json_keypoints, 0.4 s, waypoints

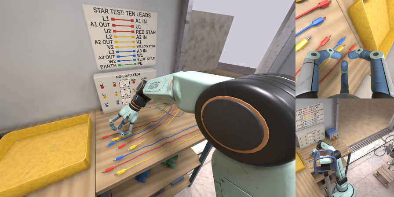R 479 171 915, 3 63 -78, 88 36 32, 20, tips 0 -18 133, 16 9 132, -16 8 132. Base. Head -24 30. Camera 100 173 1307, 79 -35 -51, -41 -91 0
{"arm": {"points": [476.1, 96.2, 1008.3, 461.8, 164.1, 908.4, 496.5, 178.4, 921.0], "thumb": [0.0, -17.8, 132.8], "index": [15.5, 8.5, 132.2], "middle": [-15.7, 8.4, 132.4]}, "base": [0.0, 0.0, 0.000], "head": [-0.420, 0.532]}

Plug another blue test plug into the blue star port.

{"arm": {"points": [473.5, 126.3, 993.5, 447.0, 189.0, 892.8, 478.7, 209.6, 905.0], "thumb": [0.0, -18.8, 132.8], "index": [16.5, 9.5, 132.2], "middle": [-16.7, 9.4, 132.4]}, "base": [0.1, 0.0, 0.000], "head": [-0.419, 0.532]}
